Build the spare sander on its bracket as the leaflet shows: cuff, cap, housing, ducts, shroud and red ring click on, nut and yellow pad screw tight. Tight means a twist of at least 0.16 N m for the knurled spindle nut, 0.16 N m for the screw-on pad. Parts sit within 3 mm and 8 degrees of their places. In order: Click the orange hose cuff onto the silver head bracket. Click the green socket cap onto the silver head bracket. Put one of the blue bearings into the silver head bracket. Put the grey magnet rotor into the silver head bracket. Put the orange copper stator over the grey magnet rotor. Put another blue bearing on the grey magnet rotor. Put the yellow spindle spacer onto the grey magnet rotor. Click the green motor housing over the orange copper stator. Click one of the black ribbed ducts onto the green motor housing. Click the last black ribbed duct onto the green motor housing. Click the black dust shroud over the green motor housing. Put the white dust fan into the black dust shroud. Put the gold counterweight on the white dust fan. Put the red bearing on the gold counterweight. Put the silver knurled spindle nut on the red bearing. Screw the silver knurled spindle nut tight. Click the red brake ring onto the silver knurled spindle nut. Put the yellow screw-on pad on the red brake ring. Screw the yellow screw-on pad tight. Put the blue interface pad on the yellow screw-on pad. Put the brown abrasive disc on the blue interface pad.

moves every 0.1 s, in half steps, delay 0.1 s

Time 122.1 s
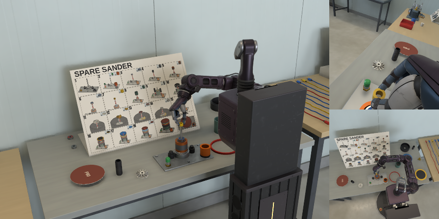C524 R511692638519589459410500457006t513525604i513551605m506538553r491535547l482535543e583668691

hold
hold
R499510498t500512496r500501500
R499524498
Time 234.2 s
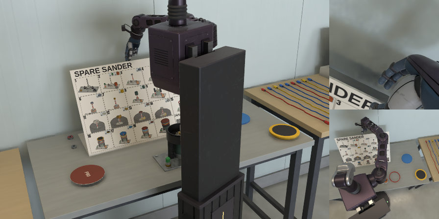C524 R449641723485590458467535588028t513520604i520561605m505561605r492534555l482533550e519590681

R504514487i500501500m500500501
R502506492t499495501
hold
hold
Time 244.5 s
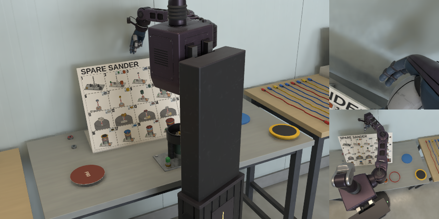C524 R455633731485590458467535588046t513509604i520569605m505569605r491534555l482533550e518585681

R526494505505508495500
R551492512508516492500
R570492517511524491500
R585490523513530489500e571484505
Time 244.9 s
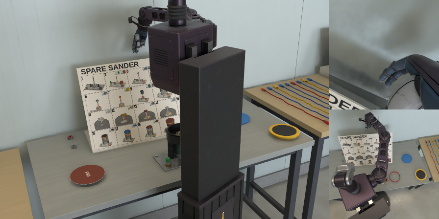C524 R460632732486591462472533590046t513509604i520569605m505569605r491534555l482533550e523585682

R589490524514530487500e566482502
R585490521514528487500e558482499
R580492520513526489500
R560492516511520491500
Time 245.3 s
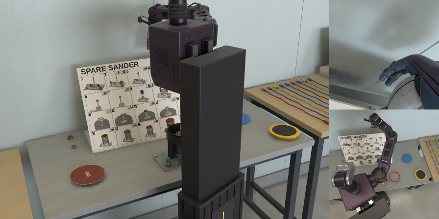C524 R477631738486595474494526596046t513509604i520569605m505569605r491534555l482533550e537581682

R540494511506514493500
R520496503503508497500
hold
hold
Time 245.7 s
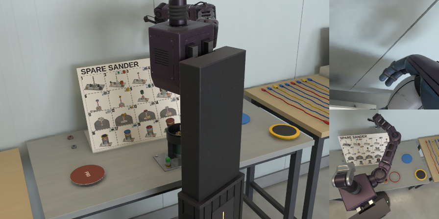C524 R486630741488597480505521598046t513509604i520569605m505569605r491534555l482533550e542581682

hold
B501503503
B503511512
B507523525
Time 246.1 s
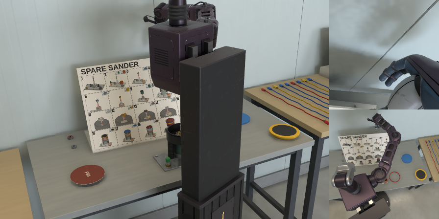C524 R485630741488597480505521598046t513509604i520569605m505569605r491534555l482533550e542580682

B510535539
B513546551
B515555560
B516562566
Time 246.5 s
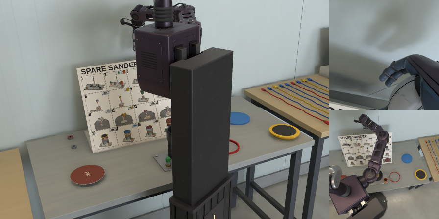C524 R457630730490597479496521598046t513509604i520569605m505569605r491534555l482533550e518580677

B516565570
B516565571
B516564570
B516559565
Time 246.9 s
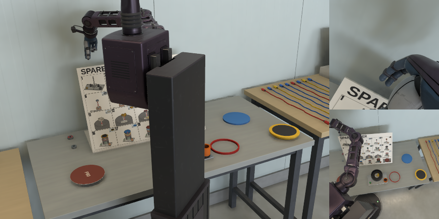C524 R396630696495597477474521594046t513509604i520569605m505569605r491534555l482533550e473580660

B514553559
B512543548
B509533536
B506520522
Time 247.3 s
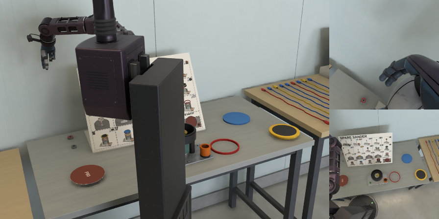C524 R358630663499597477460521589046t513509604i520569605m505569605r491534555l482533550e438581639

hold
hold
hold
hold
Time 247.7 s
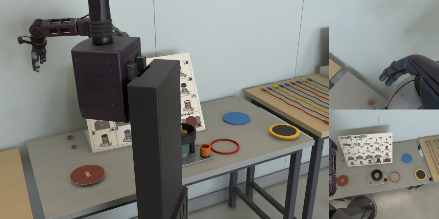C524 R353630658499597477458521588046t513509604i520569605m505569605r491534555l482533550e431580634

hold
hold
hold
hold
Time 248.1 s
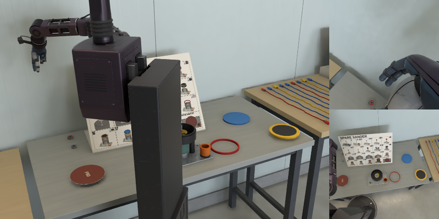C524 R353630658499597477458521588046t513509604i520569605m505569605r491534555l482533550e431580634

hold
R503500497
R501506496e500508500
R499514496e498518499
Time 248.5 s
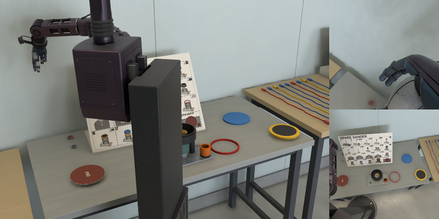C524 R353630658499597477458521588046t513509604i520569605m505569605r491534555l482533550e431581634

R501522496e500528500
R501530496e502534501
R503540497e502540501
R501546498e500544500
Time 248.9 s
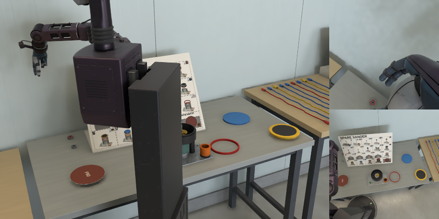C524 R353636658499597477457521588046t513509604i520569605m505569605r491534555l482533550e431585634

R501548496e500544500
R501544496e500542500
R503542497e502544501
R502546499e500548500
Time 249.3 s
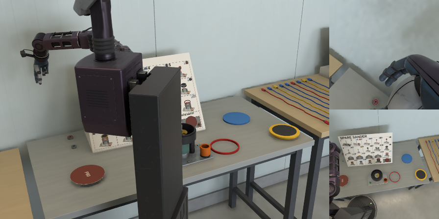C524 R353645658499597477458521588046t513509604i520569605m505569605r491534555l482533550e431594634

R501548498e500552500
R501544496e500546500
R501542496e502546501
R503536497e502540501
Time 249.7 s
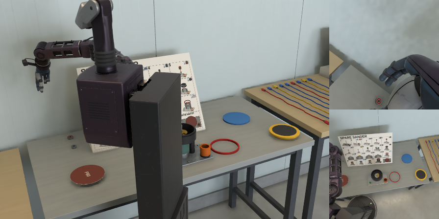C524 R353655658499597477458521588046t513509604i520569605m505569605r491534555l482533550e431603634

R503540497e500544500
R501544498e501546498
R501546498e500550500
R501544496e500548500
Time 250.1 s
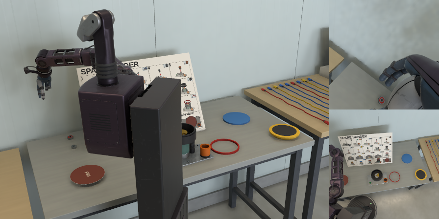C524 R353663658499597477458521588046t513509604i520569605m505569605r491534555l482533550e431612634

R501546496e500548500
R503548497e500548500
R501548498e500550500
R501540498e500546500
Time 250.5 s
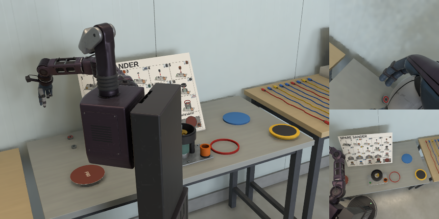C524 R353674658499597477458521588046t513509604i520569605m505569605r491534555l482533550e431622634

R501542496e500544500
R503540497e502544501
R503546497e502548501
R501544498e500548500
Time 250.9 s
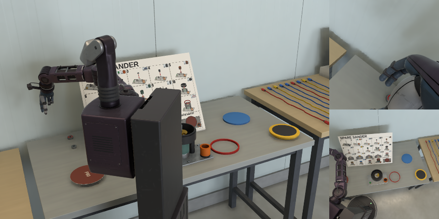C524 R353682658499597477458521588046t513509604i520569605m505569605r491534555l482533550e431631634

R501542498e500546500
R501540498e500542500
R503538497e502540501
R503542497e500544500
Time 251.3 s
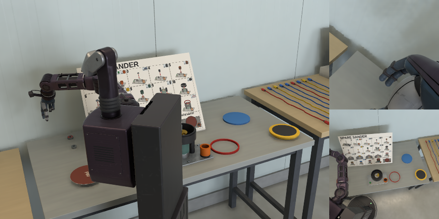C524 R353691658499597477458521588046t513509604i520569605m505569605r491534555l482533550e431640634

R501544498e500548500
R501540498e500542500
R501536498e500538500
R501536496e500538500
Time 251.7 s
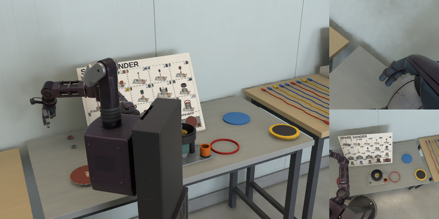C524 R353699658499597477458521588046t513509604i520569605m505569605r491534555l482533550e431648634

R501538496e500542500
R501534498e500540500
R501526498e500536500
R502518499e502524501
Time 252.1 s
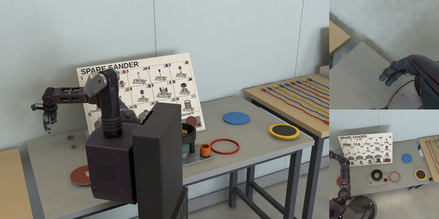C524 R353707658499597477458521588046t513509604i520569605m505569605r491534555l482533550e431656634

R501508496e500512500
hold
hold
hold
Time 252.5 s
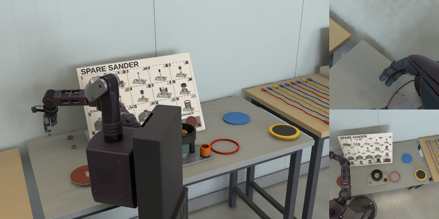C524 R353709658499597477458521588046t513509604i520569605m505569605r491534555l482533550e431659634

R502500499
hold
R504500501502502501500t500501500i500499500m500499500
R514506510504510499500
R528514526509520498500
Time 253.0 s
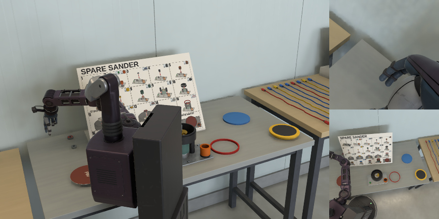C524 R353709658499597477458520589046t513510604i520568605m505569605r491534555l482533550e431659634

R549526549516534496500
R563536565521546493500
R569542573523552492500
R568540570522552494500
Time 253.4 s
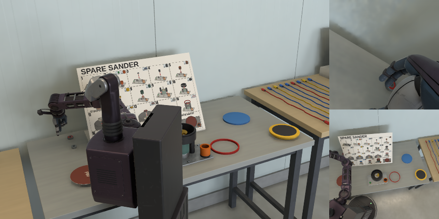C524 R363715669498599488483511598045t513510604i520568605m505568605r491534555l482533550e434661635

R553530556518540495500
R536520537513528497500
R517508515507514498500
R507502504
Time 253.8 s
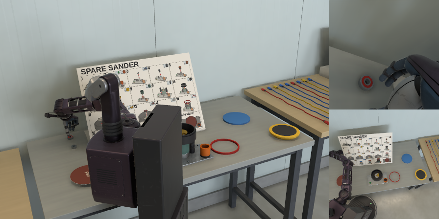C524 R373721680499600500509500600045t513510604i520568605m505568605r491534555l482533550e435664636

hold
hold
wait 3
R499500498
hold
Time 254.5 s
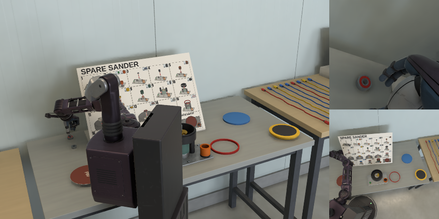C524 R373721681500600500509500600045t513510604i520568605m505568605r491534555l482533550e435665636

hold
hold
R497504503e490492497
R492512512
R484524527
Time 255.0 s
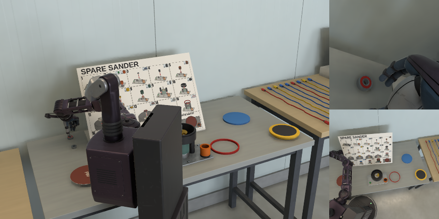C524 R373722681500600500509500600045t513510604i520568605m505568605r491534555l482533550e434664635

R480536536
R483540531
R489540516
R496530505
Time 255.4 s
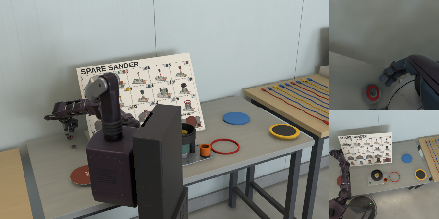C524 R369728687500600500509500600045t513510604i520568605m505568605r491534555l482533550e426668631

R500518500
R502506499
hold
hold
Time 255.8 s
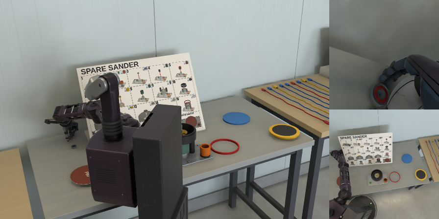C524 R368732688500600500509500600045t513510604i520568605m505568605r491534555l482533550e423671630

R501498498t500505500i500495500m500495500
R501496498
Rt500505500i500495500m500495500
Rt500504500i500495500m500495500
Rt500504500i500495500m500495500
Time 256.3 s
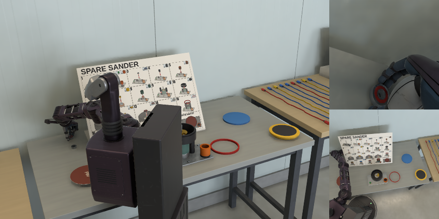C524 R368732688500600500509500600036t513515604i520563605m505563605r491534555l482533550e423671630

Ri500495500m500495500
Rt500504500i500495500m500495500
Rt500504500i500495500m500495500
Rt500499500i500495500m500499500
